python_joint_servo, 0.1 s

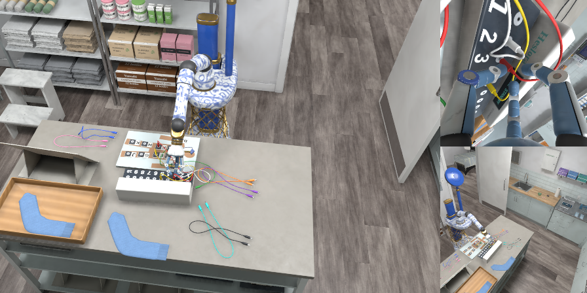R joints 9 52 7 69 -2 14 -4, 820 -48 102, 71 0 -71, 71 -1 71, 26, tips 0 -20 147, 19 11 147, -17 11 147. Torso joints 530. Base. Camera 2036 307 1796, -64 -6 -76, -11 99 1
arm.servo_j([0.151, 0.916, 0.120, 1.207, -0.035, 0.239, -0.074])
arm.gripper.move(0.026)
arm.move_thumb(0.000, -0.020, 0.147)
arm.move_index(0.019, 0.011, 0.147)
arm.move_middle(-0.017, 0.011, 0.147)
torso.move(0.530)
base.move(0.000, 0.000, 0.000)

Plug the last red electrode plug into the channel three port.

arm.servo_j([0.151, 0.916, 0.119, 1.205, -0.035, 0.240, -0.073])
arm.gripper.move(0.023)
arm.move_thumb(0.000, -0.019, 0.147)
arm.move_index(0.016, 0.009, 0.147)
arm.move_middle(-0.016, 0.010, 0.147)
